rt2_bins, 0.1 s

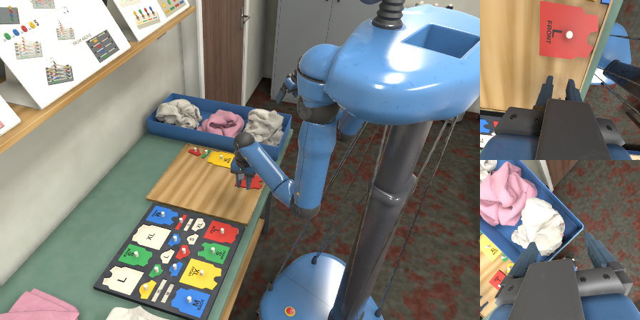R 517 -308 227, 41 -9 -91, -21 -98 0, 94. L 382 148 66, 4 -9 -100, -92 -39 0, 28. Base. Camera -355 1058 1105, 51 -60 -62, -75 -66 2

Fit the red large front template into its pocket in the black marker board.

0 128 128 128 128 128 128 0 134 112 127 127 129 114 179 128 128 128
